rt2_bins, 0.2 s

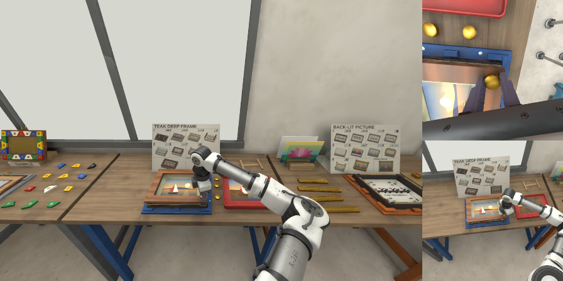R 710 42 69, -1 0 -100, -95 -31 1, 26. Base. Camera 260 1 629, 86 1 -51, 1 -100 0

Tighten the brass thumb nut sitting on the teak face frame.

0 128 128 128 128 129 44 207 128 128 128
